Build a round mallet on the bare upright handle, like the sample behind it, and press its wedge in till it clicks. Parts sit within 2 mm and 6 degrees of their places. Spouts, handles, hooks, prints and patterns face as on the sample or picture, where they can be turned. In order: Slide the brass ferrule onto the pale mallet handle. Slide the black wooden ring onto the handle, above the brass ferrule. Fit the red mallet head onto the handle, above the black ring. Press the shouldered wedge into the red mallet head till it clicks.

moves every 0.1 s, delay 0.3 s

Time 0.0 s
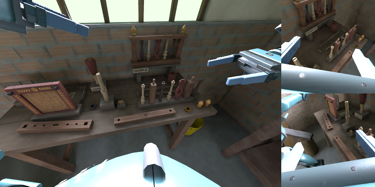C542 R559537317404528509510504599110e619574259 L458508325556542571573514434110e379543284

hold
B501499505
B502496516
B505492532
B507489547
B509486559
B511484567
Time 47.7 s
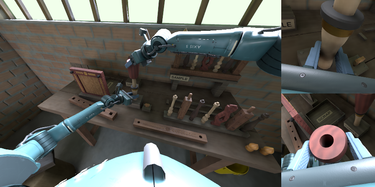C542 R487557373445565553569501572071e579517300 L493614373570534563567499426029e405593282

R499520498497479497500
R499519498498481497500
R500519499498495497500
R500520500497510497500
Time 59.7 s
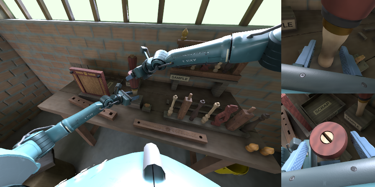C542 R491574369446565553570501571089e577510297 L490613370570534562566500425050e402592279

R516507488500513500460e518512498 L459482482e459465482
R510511496500517500460 L460484486e464462484
R507512500500519500460 L464485487
R506513499501520500500 L474488491500500500500
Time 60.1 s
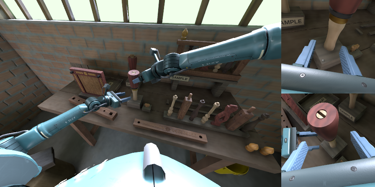C542 R500574360451565558576500565089e585505293 L476607362570534563566500425050e390586272

R506515497501520500500 L484493494
R505518495501519500500 L493497498
R504521493500519500500e481511511 L497499500
R504523490500519500500e478512511
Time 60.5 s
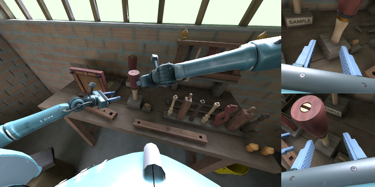C542 R504580359471564571593500537052e585514296 L462602357570534562566500425050e376570265

R504525487501519500500e476515511 L500500500
R503529484501519500500e475518511
R503531483500519500500
R503534484500519500500
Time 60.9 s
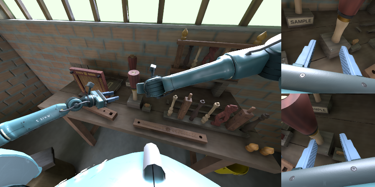C542 R505588356490564576599500514048e579518300 L461601357570534562566500425050e376570265

R504537487500519500500
R505538496500515500500
R505536504500510500500e484524503
R505528509500505500500e490519502
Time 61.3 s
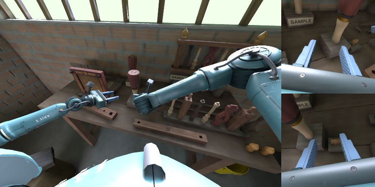C542 R507603348514563576598500482048e565531305 L461601357570534562566500425050e376569265

R503518509e494511500
R502509506500500500500e499506500
hold
hold
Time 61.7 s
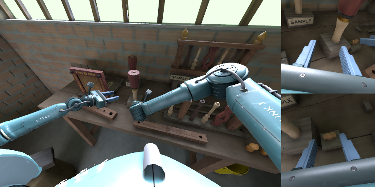C542 R509616351521563575596499473048e560540306 L461601357570534562566500425050e376570265

hold
R502506506
R504512512
R504515514500499499500
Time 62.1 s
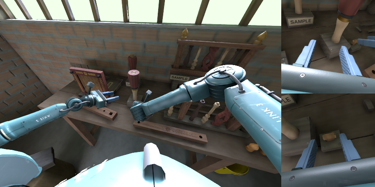C542 R509616351521563575596500473048e560540306 L461601357570534562566500425050e376570265

R503514514
R502511511
R502508508
R501505504
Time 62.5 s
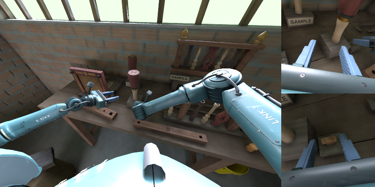C542 R510621356521563575597499474048e560543306 L461601357570534562566500425050e376570265

hold
hold
R500500500500500500460
R500500500500500500460
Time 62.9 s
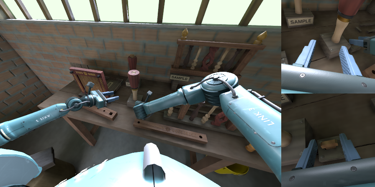C542 R511624359521563575597499474048e560546306 L461601357570534562566500425050e376570265

R500500500500500500460
R500500500500500500461
hold
hold
hold
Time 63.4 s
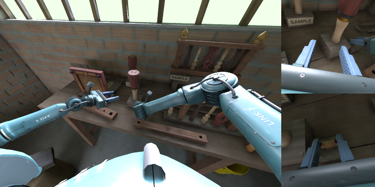C542 R511624359521563575597499474033e560546306 L461601357570534562566500425050e376570265

hold
R500490500
R500478500
R498464500e506475501
R495455498e506469499
R491451497501499500500e502468499 Le500500501
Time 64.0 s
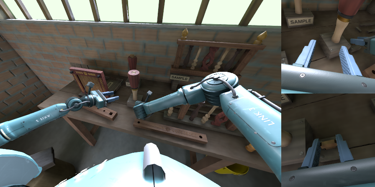C542 R511621359521563575597499474033e561543306 L461601357570534562566500425050e376570264

R486450495e497471498
R484449495501500500500e494471497
R484452494501500500500e493474496
R484450495502500499500e493474495
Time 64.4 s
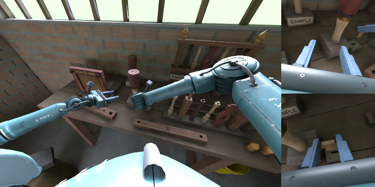C542 R509604358520562575597499475033e562532306 L461601357570534562566500425050e376569265

R484450496e492474494
R482452500501499500500e490476493
R480453506502499500500
R479456512502499499500
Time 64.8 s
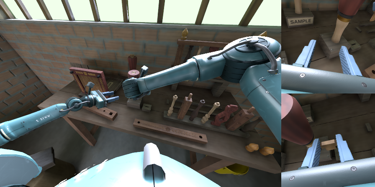C542 R501581356521561577597499475033e559519303 L461601357570534562566500425050e376570265

R479461517502499499500
R483472520502499500500
R489484521502499500500
R496496520
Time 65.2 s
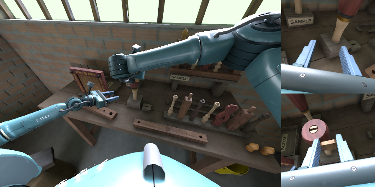C542 R493561359520559578597499476033e552511301 L461601357570534562566500425050e376569265

R501503516501500500500
R502504509
hold
R500500500
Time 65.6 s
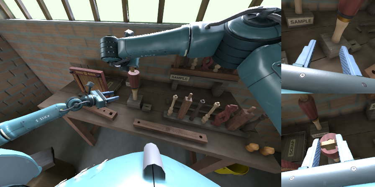C542 R489555368520557579597499477033e548512301 L461601357570534562566500425050e376569265

hold
hold
R501501504499500501500
R502503507498499501500
R502504507498499501500
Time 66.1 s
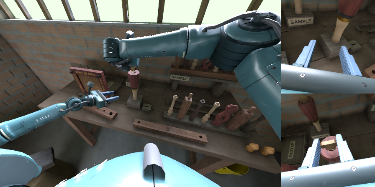C542 R489556369520557580597499477033e548512301 L461601357570534562566500425050e376569265

R501505504
R500505502
R500505501
R500505500
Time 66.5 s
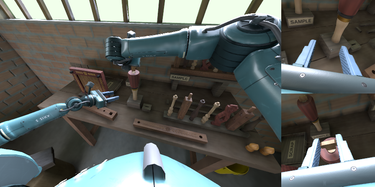C542 R490557371518559579597500477033e549513301 L461601357570534562566500425050e376569265

R500505500
R500505500
R499504500
R499503500
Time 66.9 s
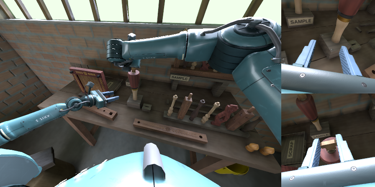C542 R490559372518559579597500477033e549515302 L461601357570534562566500425050e376569265

R500501500
hold
hold
R500506500
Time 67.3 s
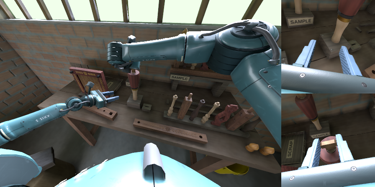C542 R490561372518559579597500478033e549516302 L461601357570534562566500425050e376569265

R500512500
R500514500
R500511500
R500509500
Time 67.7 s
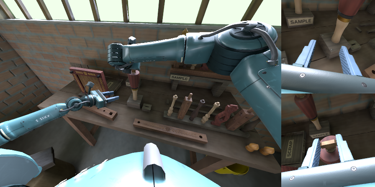C542 R490563372518559579597500477033e549516302 L461601357570534562566500425050e376569265

R500510500500500500500
R500513501
R500515501
R500516501
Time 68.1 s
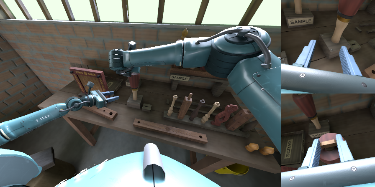C542 R490566372518558580597500477033e549518303 L461601357570534562566500425050e376569265

R500515500
R500510500
R500504500
R500500499496500500500
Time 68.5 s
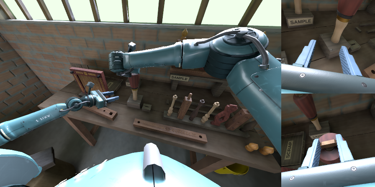C542 R490566373519556581597500477033e548519304 L461601357570534563566500425050e376569265

R500497499
R500496499498500500500
hold
hold
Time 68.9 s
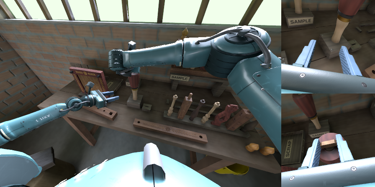C542 R490566372518559579597500478033e549518303 L461601357570534562566500425050e376569265

hold
hold
hold
R500500500
R500502500500500500518
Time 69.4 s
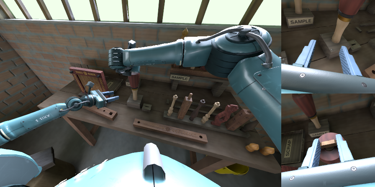C542 R490565372518559579597500478033e549518302 L461601357570534562566500425050e376569265

hold
hold
R500501499
R500500499
R499494494
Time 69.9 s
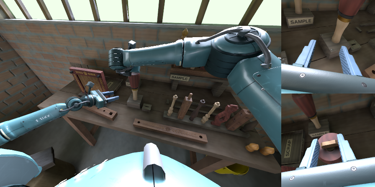C542 R490565372518559579597500478047e549518303 L461601357570534562566500425050e376569265

R497487487
R495483478
R493483471500500500529e500483494
R492485467e499481493
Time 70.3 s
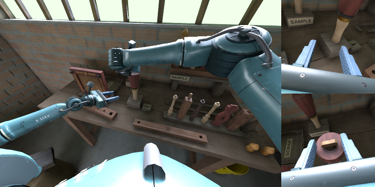C542 R489564370518559579597500478051e549516302 L461601357570534562566500425050e376569265

R492487466e498485494
R494490473
R496494483
R498497492
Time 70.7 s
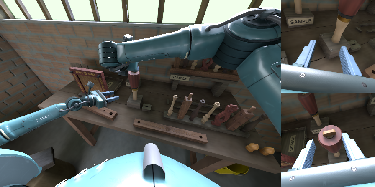C542 R487557360518559579598500478061e549511300 L461601357570534562566500425050e376569265

hold
hold
hold
hold
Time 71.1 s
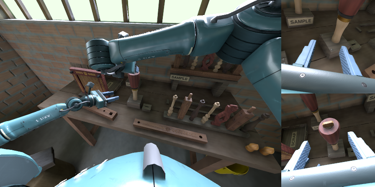C542 R485554351518559579597500478080e548508299 L461601357570534562566500425050e376569265

hold
hold
hold
hold
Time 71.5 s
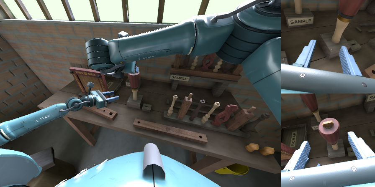C542 R485554351518559579597500478080e548508299 L461601357570534562566500425050e376569265

hold
hold
hold
hold
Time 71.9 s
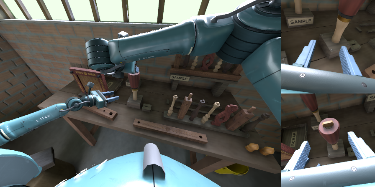C542 R485554351518559579597500478080e548508299 L461601357570534562566500425050e376569265

done
